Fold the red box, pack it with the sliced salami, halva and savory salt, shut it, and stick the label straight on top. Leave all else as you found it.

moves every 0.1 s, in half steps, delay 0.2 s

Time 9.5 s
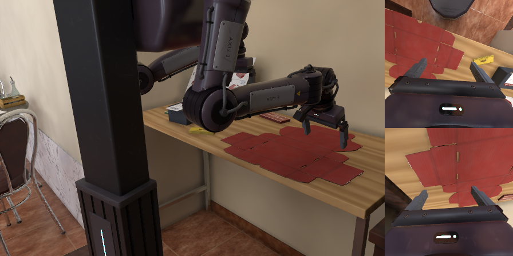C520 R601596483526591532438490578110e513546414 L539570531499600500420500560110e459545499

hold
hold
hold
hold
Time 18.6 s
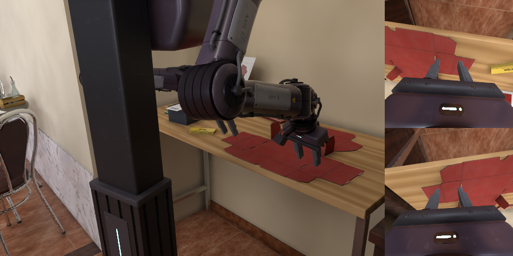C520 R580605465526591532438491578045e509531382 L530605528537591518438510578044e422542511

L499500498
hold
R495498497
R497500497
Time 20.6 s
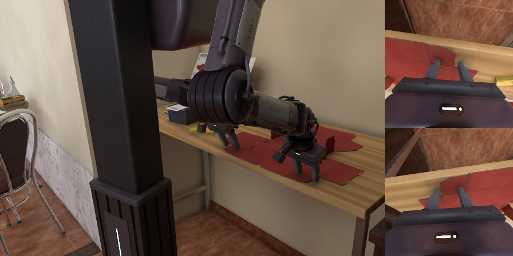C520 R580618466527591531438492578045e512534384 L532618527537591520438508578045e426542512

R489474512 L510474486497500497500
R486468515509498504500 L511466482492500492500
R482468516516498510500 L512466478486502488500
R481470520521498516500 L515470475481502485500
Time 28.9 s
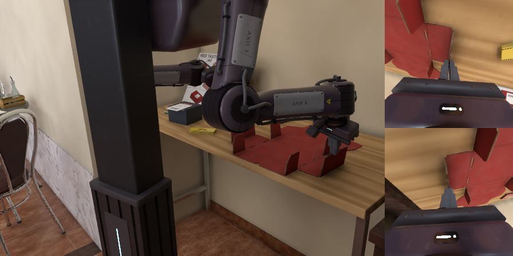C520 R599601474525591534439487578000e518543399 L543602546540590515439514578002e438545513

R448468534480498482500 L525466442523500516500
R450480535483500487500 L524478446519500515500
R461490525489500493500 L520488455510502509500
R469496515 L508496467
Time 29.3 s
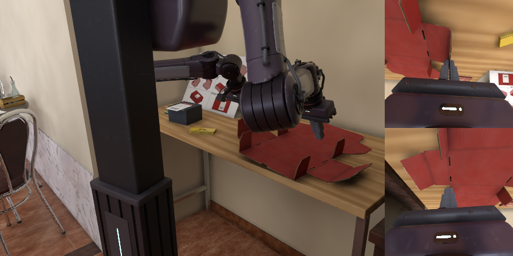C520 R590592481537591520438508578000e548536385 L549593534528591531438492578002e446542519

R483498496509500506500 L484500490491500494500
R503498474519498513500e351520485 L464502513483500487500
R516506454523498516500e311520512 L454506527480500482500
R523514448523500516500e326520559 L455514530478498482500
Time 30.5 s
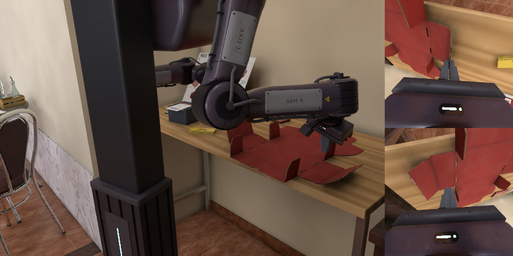C520 R593599467515587547441470574000e513543403 L535599539549587504441530574002e430546500

R500500500498500500534 L500498500500500500530
hold
hold
hold
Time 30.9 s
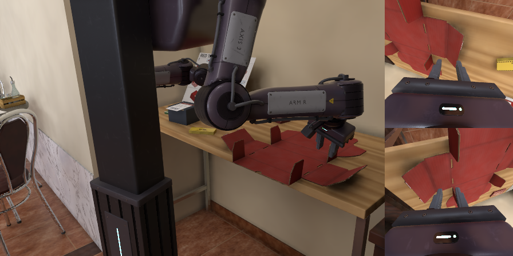C520 R593599467514587547441469574044e513543403 L535599539549587503441531574044e431547500

R499496498 L491498494
R502480492493500494500 L462492470
R507464487486500488500 L436488451504500499500
R508456484485500486500 L437496457517508498500
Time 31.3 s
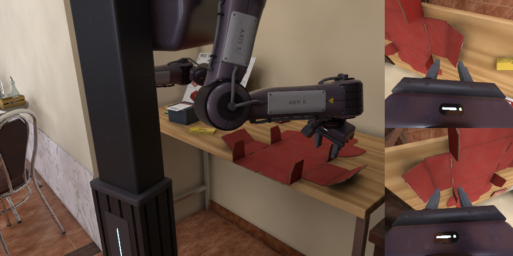C520 R593599467514587547440470575044e513543402 L534599538549587503440531574044e427546497

R507458487486496488500 L452504471530516497500
R506470500488490491500 L457510481533518498500
R508480510489482495500 L461512482533518498500
R506486518490474498500e564514510 L464514479534518496500
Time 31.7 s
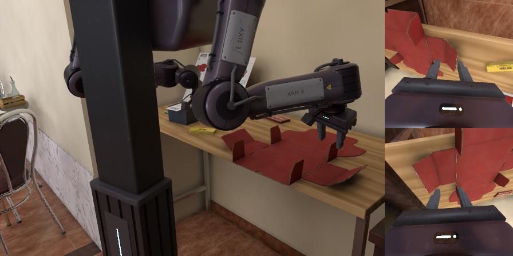C520 R595590464522590537437484576044e514543401 L521599529551585512447520582044e407539498

R505488520490470498500e582510492 L465516475534518496500
R503492519490470499500e599498469 L471520470534518496500
R501494521492470500500e619480446 L477522467536516497500
R499500520491470502500e618470449 L484526467535516499500
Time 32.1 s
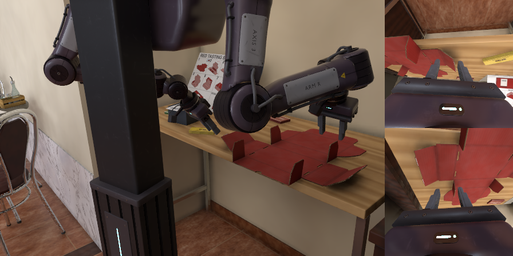C520 R596587469517592534423491563044e531544399 L514602524555579525460499591044e397532501

R499504520491470502503e606468471 L492530467535518499497
R500504523492470500500e592470488 L500530467536518497500
R502506523492470500509e583472498 L502530468534516496500
R503506521492470500500e577472507 L505528464533516498500
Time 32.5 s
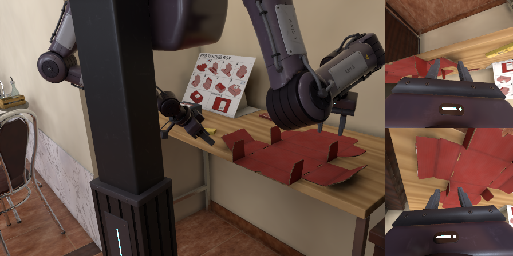C520 R597587474510595530410495544044e555538392 L511608517561570537472475593044e398533497

R505504520492470500506e573472514 L509526463533518498494
R505504522492468500500e569470522 L514522462533518498500
R505504522492470500506e563470526 L516518463533518498500
R505504522492470500500e557472529 L518514461533518498500
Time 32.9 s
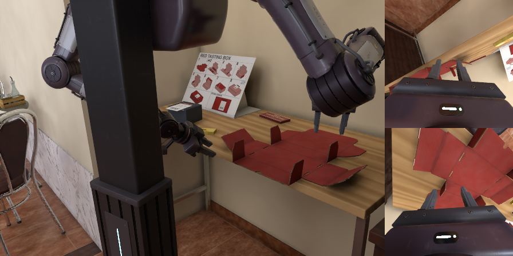C520 R598589479503597525403497522059e571531394 L513615509568558545484452586038e404538492

R505504522492470500506e551472534 L520508462533518498497
R505504522492470498500e548472537 L524504461532518496500
R505506522492470498506e546472538 L526502463532518496500
R505506522492470500500e541474543 L526500463533518498500
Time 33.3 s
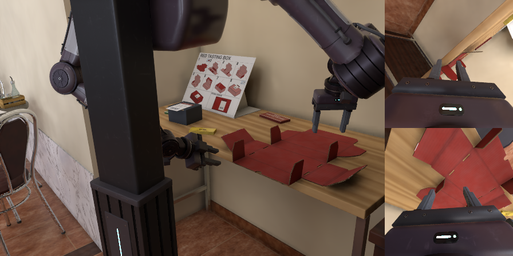C520 R600590484498598519400498499071e583525401 L518617501575544549494431572035e411541487

R504504524492470500505e536474546 L527498466533518498497
R504504524492470500500e533474548 L528498464533518498500
R505504522490470498500e531474549 L528498464533518498500
R503504521490470498500e527476550 L527500466533518498500
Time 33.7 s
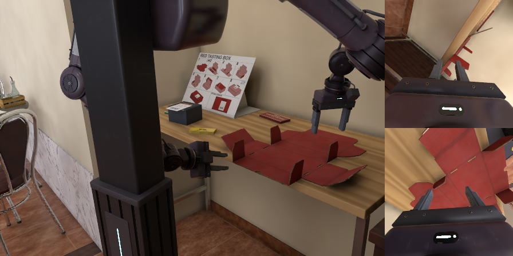C520 R601592489495599511403498476082e591519411 L525617493583530547501415552032e420545484

R503504521492470500500e520476551 L527502466532518498500
R502504523492470500500e518476552 L529500466532518496500
R500504523492472498503e513478553 L530500464534518496500
R498504522492472500500e509482554 L529502466533518498500
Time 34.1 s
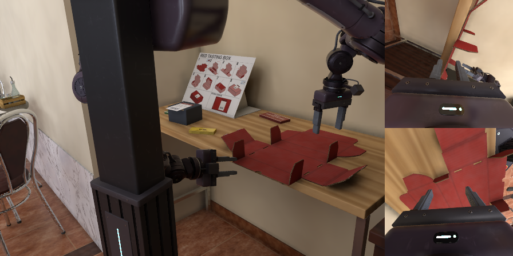C520 R603593494494600503411496455082e596513422 L531617485589517541505404529032e431546480

R501504521492472500500e508482551 L526500470529516499500
R499502512 L513500481517510498500
R497498503499496498500
hold
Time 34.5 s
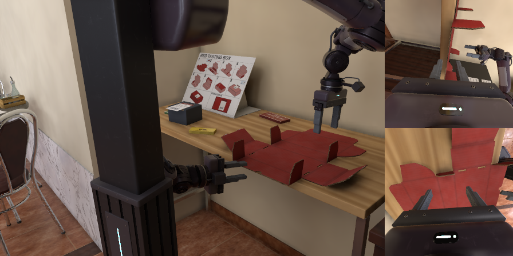C520 R604595498494600496422493438085e598510431 L538618478594507532506400505032e440547476

hold
hold
hold
R498498501 L500500502
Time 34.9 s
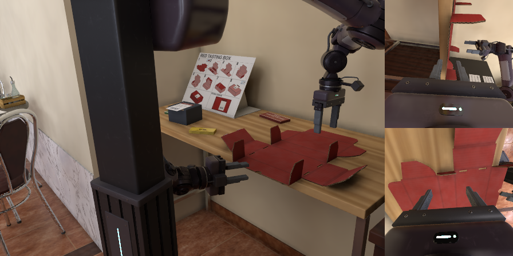C520 R603595498495600495422493437085e598510431 L538618478595506532505400504032e440547476

hold
hold
R496496499
hold
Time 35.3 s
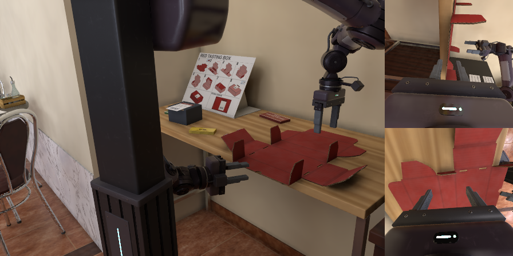C520 R603595499495600495422493438085e598510431 L538618478595506532505400505032e440547476

hold
R499498498502502500491 L496498501498498500503
R499500487504512501500e507490481 L485492509487492501500
R496502474505522503484e512484462 L473486518473486501504
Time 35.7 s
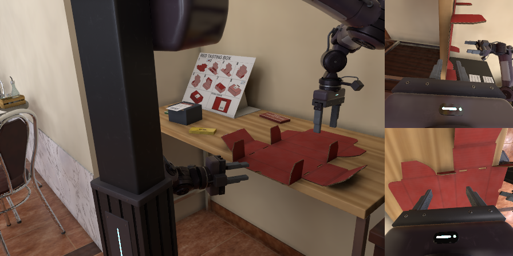C520 R603595499495600496422493438085e598510431 L538618478594506532505400505032e440547476

R495500470509526504500e512482452 L465484522467482502500
R496502468510528502491e511480449 L465484522467480502503
R498502468510528502500 L467482525467482502500
R498504468509528504493 L469484525467482502500
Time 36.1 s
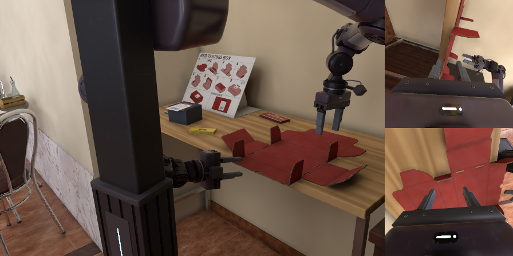C520 R603595493492600503412495453061e600506421 L532615483589517542505404528039e428546480

R497504470507528504500 L472486530467482502500
R497502470507528504492 L476488531467482502504
R497502470509528504500 L479488536469480500500
R497502470509526504500 L480490536469480500500
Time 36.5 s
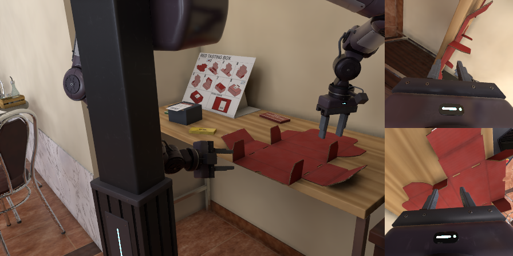C520 R603596486491599511404494473046e600504409 L526612489583530547501415553043e417544484

R498502468510526502500 L484492537467482502500
R498502468510528502500 L488494540467482502500
R497502470507528504500 L490494541467482502500
R497504470507528504500 L492496541467482502500
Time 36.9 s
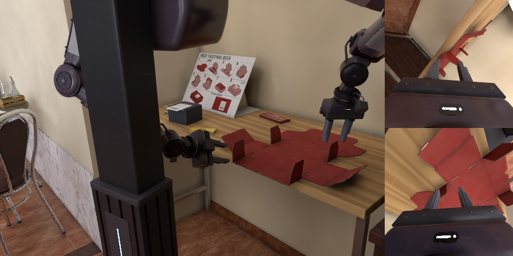C520 R603597479492598520400493493046e599499398 L523610498575544550493431572043e411541487

R497504470510528502500 L492496541467482502500
R496502468510526502500 L494496540467482502500
R498502468509526504500 L496494540468482502500
R498502468509528504500 L498492541468482502500
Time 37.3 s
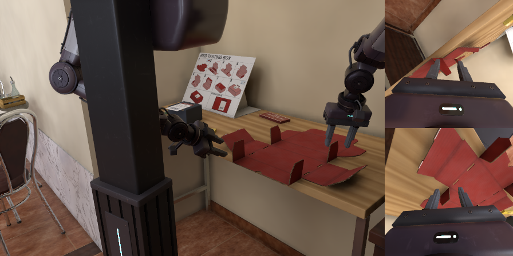C520 R603598473494596527401490514046e597493390 L522609507567557546483451586043e407539490

R498502468508528502500 L502492542467482502500
R498502468508528502500 L504492540467482502500
R498504468509528504500 L507490539467482502500
R498504468509528504500 L509488537467482502500
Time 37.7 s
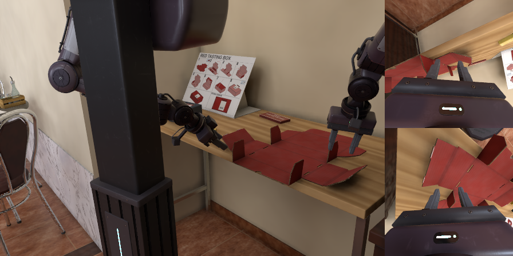C520 R603599466498594534407486534046e596486384 L522608516560569539471473592043e406539493

R498502468508528502500 L511488538467482502500
R497502470508526502500 L513486536467482500500
R497502470510526502500 L513488536467482500500
R498502468510528502500 L511488538467482502500
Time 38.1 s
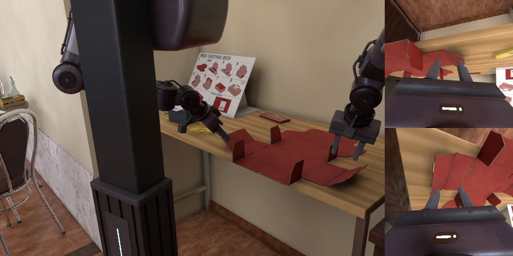C520 R603600459503592540417481552046e595479382 L525605524555579529458496591043e409540494

R496504468509528504500 L509488537467482502500
R497504470509528504500 L507490537465482501500
R498502468508528502500 L507490539465482501500
R497506472508524502500 L508494535468484502500
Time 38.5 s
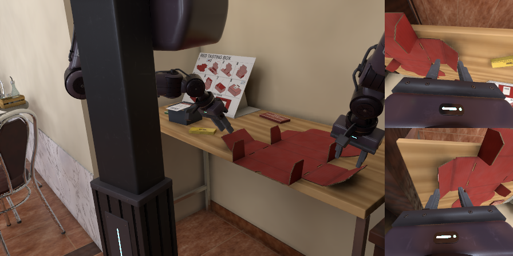C520 R603601452510589545430474567046e595475380 L528603533550585515445518582043e419544488

R500520494506514501500 L514514520481492501500
R503536513502506500500 L519534507494498500500
R504542524 L520542503
R502538523 L520538501
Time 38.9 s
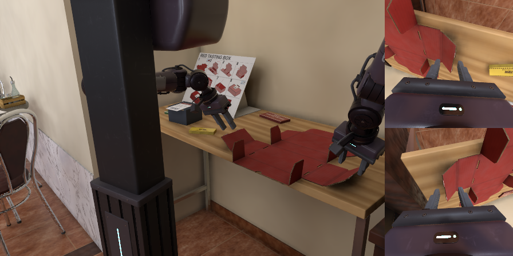C520 R603606450514587547439470574046e594479380 L531606538548587505439529573043e432547487

R495518521 L518520492
R485498519 L515500483
R481490520 L514490479
R479490519 L512490478
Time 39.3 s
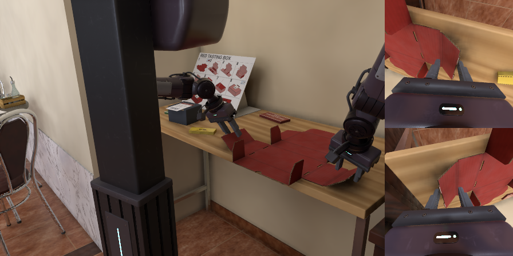C520 R603611455514587547439471574046e594486381 L536611537548587506439529574043e434548489

R486494513500500500497 L507494487
hold
hold
R498498501500500500460 L498498500500500500460
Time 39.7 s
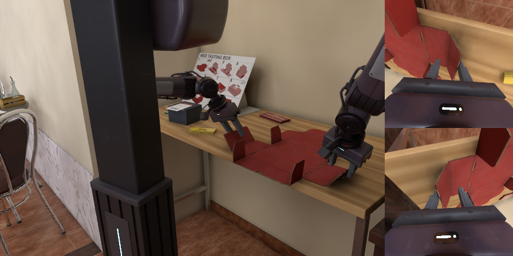C520 R600610458514587546439471574043e594487382 L538610534548587506439529574043e434548489

R498498500500500500460 L498498500500500500460
R498498500500500500470 L498500500500500500460
L498500500
L498498500500500500462
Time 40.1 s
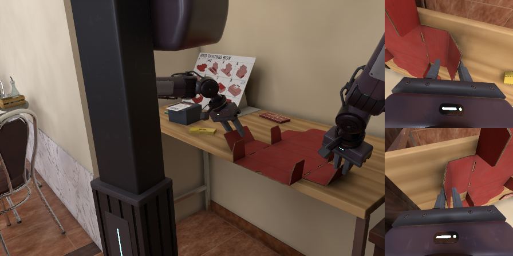C520 R601610458514587546439471574003e594487382 L538610534548587506439529574038e434548489

hold
hold
hold
R499498498 L496500501500500500500
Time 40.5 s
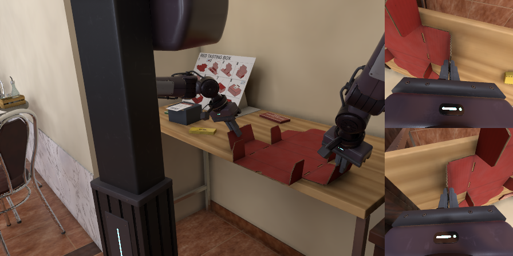C520 R600610458514587547439470573003e594487382 L538610534548587505439529574003e434548489

hold
L496500501
hold
hold
hold
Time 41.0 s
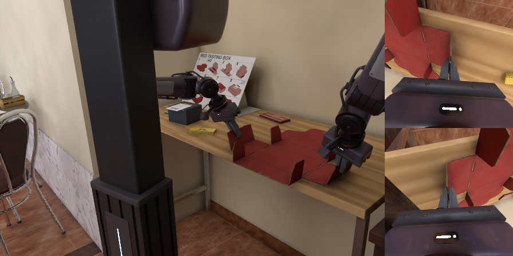C520 R600610458514587547439470573003e594487382 L538610534549587505439530574003e435548489

hold
R495478503492500492500 L500480498509500506500
R489458510483500485500 L506460493517500513500
R481448520480500482500 L512446485522500518500
R469446531478500482500 L519444476522500518500
R459448547480500482500 L527446466520502518500
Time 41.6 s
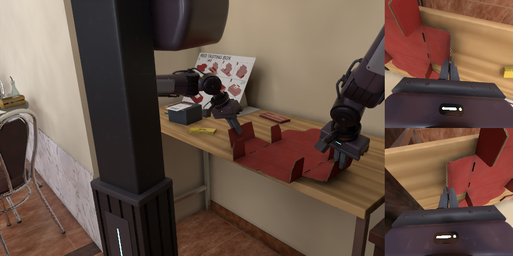C520 R599604460521590539437482576003e595484382 L539604533542590513437518576003e432547495

R451456556479500484500 L535454459520502518500
R450468558479500484500e501592554 L536468457519502515500
R450476558483500487500e492608570 L533478461517502513500
R456484551492500492500e487590561 L522486470
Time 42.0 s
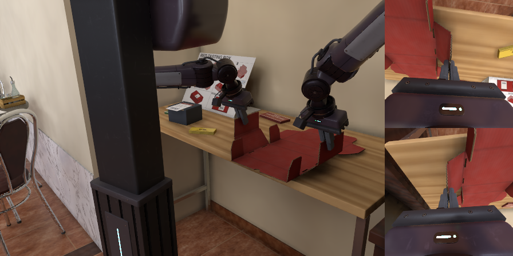C520 R591594469534591523437504577003e595497389 L545594526528591529436495577003e441544513

R466492537 L513490483502502500500
R476496521 L502496490
L500498494
hold
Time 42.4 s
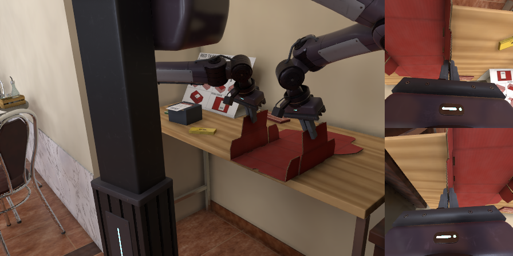C520 R585591478539590517437513577003e592511398 L550592521524591535437487577002e447542517

hold
R507504487510500511500 L483500516490500491500
R517506473518500517500 L468502537480500482500
R521506466524500520500 L457508547476500480500
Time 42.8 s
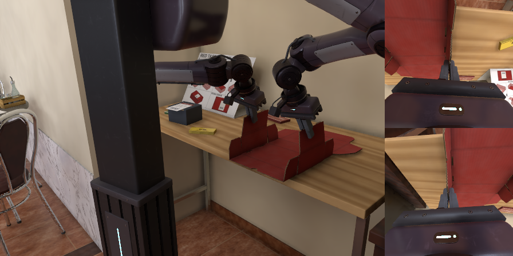C520 R584592478538591518438511577003e594507395 L550592521525591534437489577002e444543515

R521512464526500521500 L455516548478500480500
R523520467526500519500 L459522549478498480500e493510389
R521524474524500519500 L465524547478498482500
R515522481521500516500 L472524538481498485500
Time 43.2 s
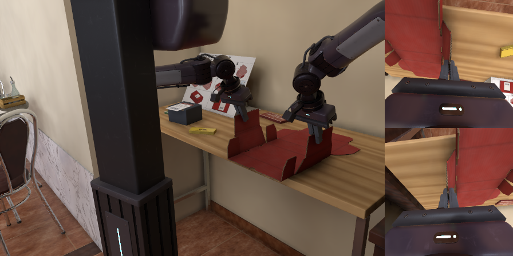C520 R589594471525591533438489577003e595488384 L541594531539591517438512578003e435548490

R510516486517500513500 L477520527485498488500
R504510491513500507540 L482512516490498491540
R500504494505500503540 L488504505495498497540
R497498497500500500540 L494500500500500500540
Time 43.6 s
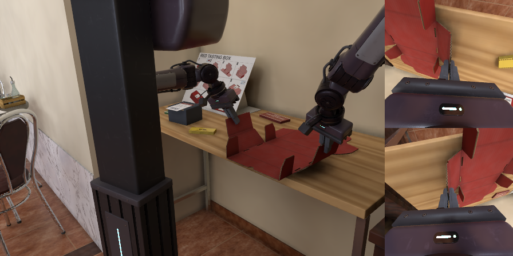C520 R593599468514587546440470574003e595484382 L536599538549587504440530574002e443547477

R498498500500500498540 L498498501502500500540
R498498500500500498540 L498498501500500500540
R496500499500500500529 L498498501500500500534
R498498500
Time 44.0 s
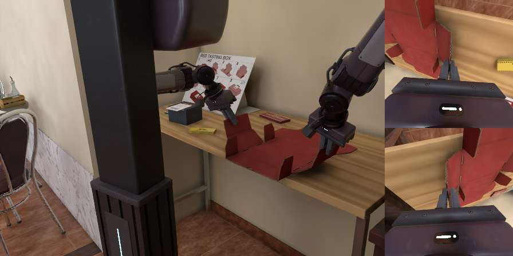C520 R593599467514587548440469574022e595484382 L536600539550587503441531574018e444547477

hold
R501488496497500497500 L479494484
R504472491490500491500 L446488460
R508460485485500488500 L434490452508504500500
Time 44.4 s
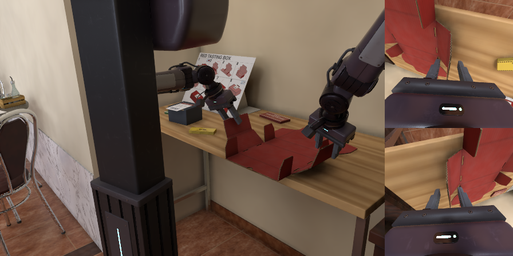C520 R593599467514587547440469574044e595483382 L535599538550587503441531574044e442547476

R506456483485500488500 L443498465521510499500
R506462493486496488500 L454508478530516497500
R505476505487486493500 L457512481534518496500
R504488516489478495500 L460512479534518496500
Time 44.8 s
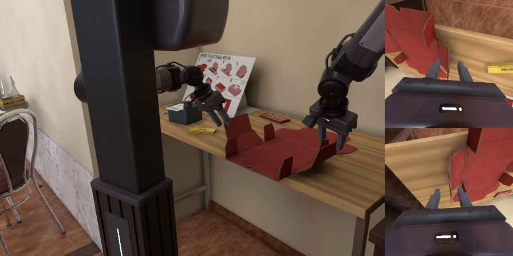C520 R595591464521590538438482576044e595477381 L523598530550586510445523580044e422543472

R503496521490474498500 L463512476533518498500
R500498523492470500500 L468516473535518499500
R500500523492470500500 L472522470536518497500
R500498523490470499500 L479526470534518496500
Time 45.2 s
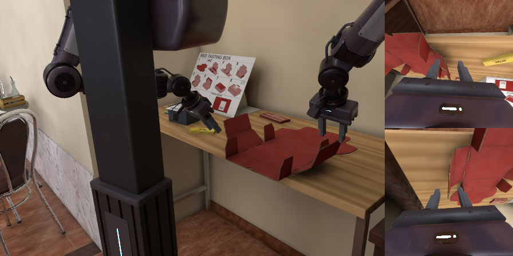C520 R596589468518592535425490565044e596480383 L515601525554581524457502590044e403536477

R498500522490470499500 L486528467533518498500
R500500525492470500504 L494530467533518498497
R502500525492470500500 L499532465533518498500
R502500523490470499510 L505528464534516496500
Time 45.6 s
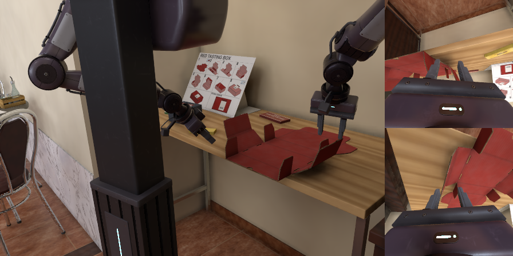C520 R596589473510594531412494547044e597487386 L511607518560572536470478593044e398533477

R502502523490470498500 L507526465534516496500
R502502523492470498509 L509524463533518498494
R502502523492470500500 L514520460533518498500
R502502523490472499506 L518512461534518496493
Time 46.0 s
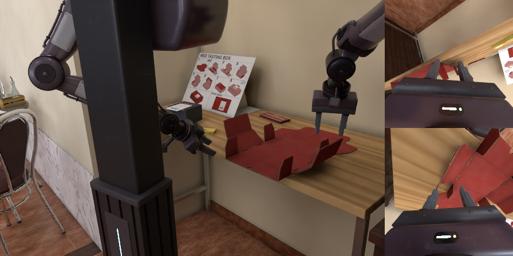C520 R598590478504596526403497525059e598494392 L513614510567560545482455587044e402535475

R503504521490472499500 L520508462533518498500
R503504521492470500506 L522504462532518498500
R503504521492470500500 L526500463532518496500
R503504521490470498506 L526498463533518498496
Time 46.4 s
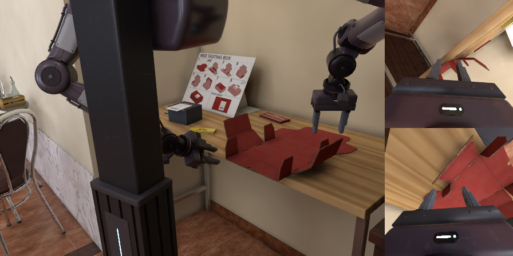C520 R599591483499598520400498503071e599501400 L517617502574546549492434575037e407538473

R503504521490470498500 L528496464533518498500
R504504524492470500504 L528496464533518498500
R504504524492470500500 L527496466534518496500
R505504522490470498503 L527498466534518496500
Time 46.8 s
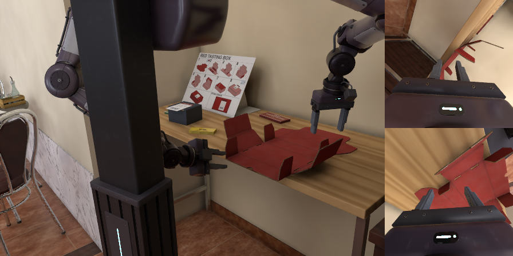C520 R600592488496599513402498480081e599505410 L524616494582532548500417556033e414541473

R503504521490470498500e505500553 L530502464533518498500
R503504521492470500500e509490554 L529502466532518498500
R505502522492472500500e507488555 L529504466532518498500
R503502521490472498500e504486557 L527506466533518498500
